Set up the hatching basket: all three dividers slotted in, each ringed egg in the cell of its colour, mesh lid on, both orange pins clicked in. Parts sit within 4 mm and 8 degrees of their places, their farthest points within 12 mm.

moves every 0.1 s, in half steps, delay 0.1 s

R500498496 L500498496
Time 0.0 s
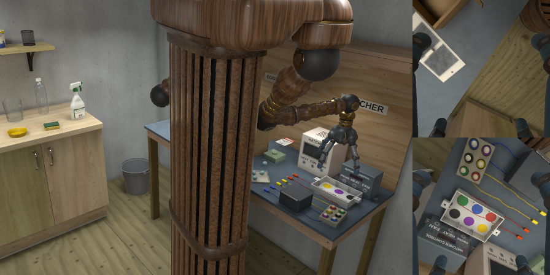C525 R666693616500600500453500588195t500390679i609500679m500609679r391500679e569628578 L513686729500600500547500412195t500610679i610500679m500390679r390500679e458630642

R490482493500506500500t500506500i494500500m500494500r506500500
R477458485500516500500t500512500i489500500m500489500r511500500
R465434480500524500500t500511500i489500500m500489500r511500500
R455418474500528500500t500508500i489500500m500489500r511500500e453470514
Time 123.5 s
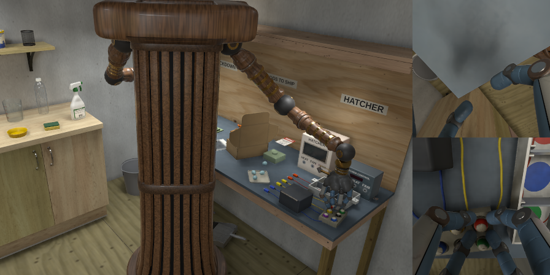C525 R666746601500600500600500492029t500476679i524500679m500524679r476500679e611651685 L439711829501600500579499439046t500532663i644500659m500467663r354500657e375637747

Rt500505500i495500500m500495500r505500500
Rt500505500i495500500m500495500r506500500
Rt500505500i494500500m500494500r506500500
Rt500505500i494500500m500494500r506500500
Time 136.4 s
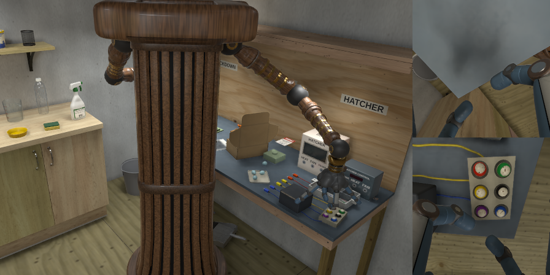C525 R652734585500600500504500400029t500474662i642500662m500523662r358500661e625636681 L439711829501600500579499439046t500532663i644500659m500467663r354500657e375637747

R500504498
R498504498
R498504496
R498504498
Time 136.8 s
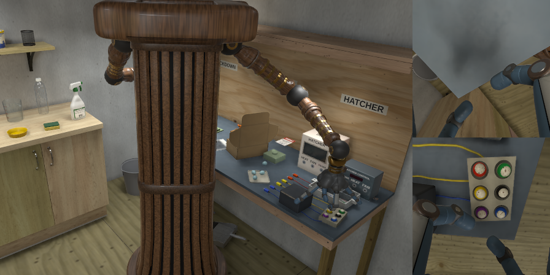C525 R652735585500600500504500400032t500474663i645500659m500526662r355500659e624636681 L439711829501600500579499439046t500532663i644500659m500467663r354500657e375637747

R498504498
R498504498
hold
R498502498
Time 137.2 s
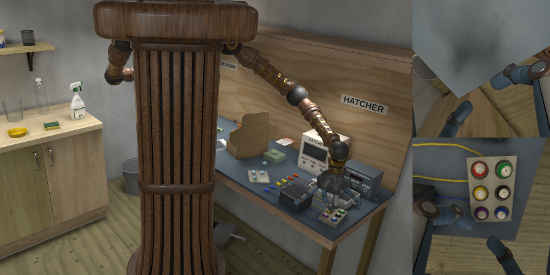C525 R652736585500600500504500400032t500474663i645500659m500526662r355500659e624637680 L439711829501600500579499439046t500532663i644500659m500467663r354500657e375637747

R500504498
R498504498
R498504498
R498504498
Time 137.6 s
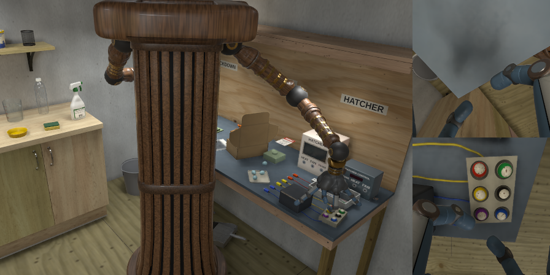C525 R652737585500600500504500400032t500474663i645500659m500526662r355500659e624637680 L439711829501600500579499439046t500532663i644500659m500467663r354500657e375637747

R498504498e504494498
R498504498e504494498
R500504498e500500498
R498504498
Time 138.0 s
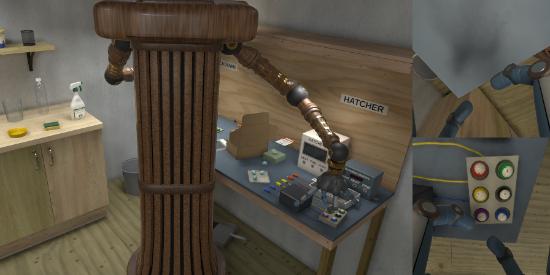C525 R652738585500600500504500400032t500474663i645500659m500526662r355500659e624636680 L439711829501600500579499439046t500532663i644500659m500467663r354500657e375637747

R498502498
R498504498
R498504498
R498504498
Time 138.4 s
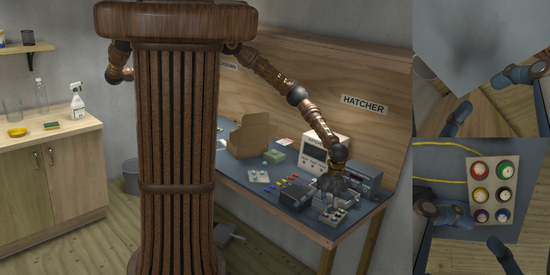C525 R652739585500600500504500400032t500474663i645500659m500526662r355500659e624637679 L439711829501600500579499439046t500532663i644500659m500467663r354500657e375637747

R498504498
hold
hold
hold
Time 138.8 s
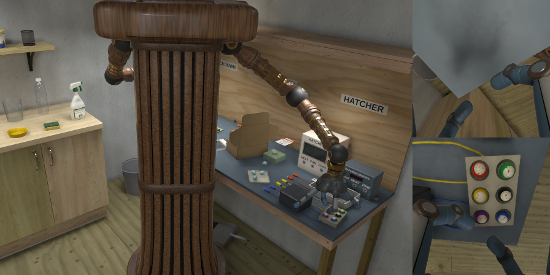C525 R652740585500600500504500400032t500474663i645500659m500526662r355500659e623637679 L439711829501600500579499439046t500532663i644500659m500467663r354500657e375637747

R498514498
R498528498
R498534498
R500532498
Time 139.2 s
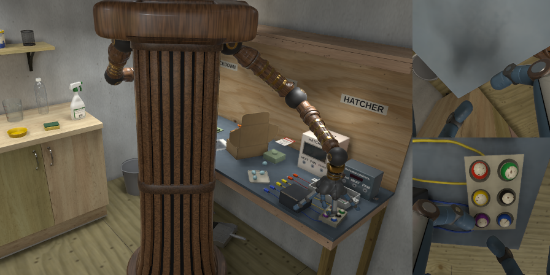C525 R652744585500600500504500400032t500474663i645500659m500526662r355500659e623639678 L439711829501600500579499439046t500532663i644500659m500467663r354500657e375637747

R500528498
R498522498
R496512498500500500500
R498504498
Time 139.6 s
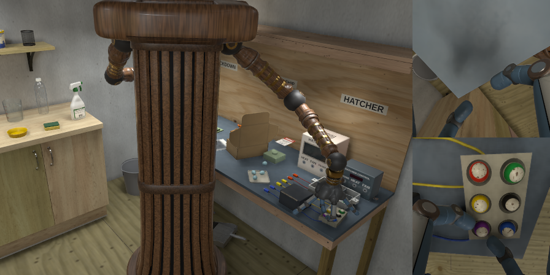C525 R652750585500600500504500400032t500474663i645500659m500526662r355500659e621641676 L439711829501600500579499439046t500532663i644500659m500467663r354500657e375637747

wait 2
Rt500503500m500498500
Rt500505500m500495500
Rt500505500
Rt500505500m500495500
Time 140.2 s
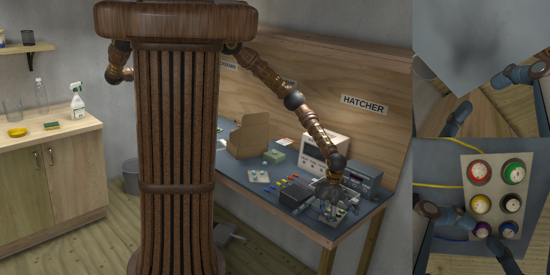C525 R652750585500600500504500400028t500477663i645500659m500524663r355500659e620641676 L439711829501600500579499439046t500532663i644500659m500467663r354500657e375637747

Rt500505500m500495500
Rt500505500m500495500
Rt500501499m500499499
Rt500502497i499500500m500496496r501500500
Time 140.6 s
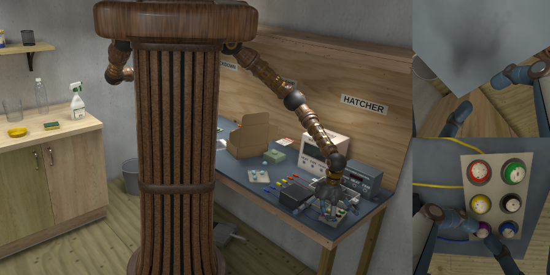C525 R652750585500600500504500400018t500482664i645500659m500519664r355500659e620641676 L439711829501600500579499439046t500532663i644500659m500467663r354500657e375637747

Rt500504496i496500503m500493494r504500504
Rt500505496i492500506r508500506
Ri493500505m500492495r508500506
Ri496500503r508500506
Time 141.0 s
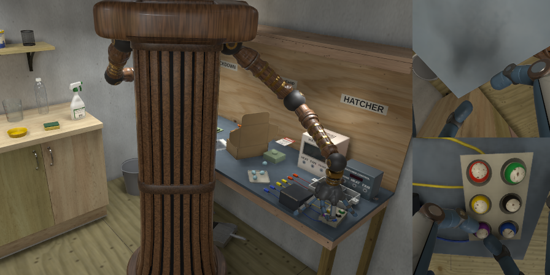C525 R652750585500600500504500400018t500482663i636500666m500519662r361500664e620641676 L439711829501600500579499439046t500532663i644500659m500467663r354500657e375637747

Ri499500501r508500505
Rr508500505
hold
R498498498i499500500m502492496r507500504
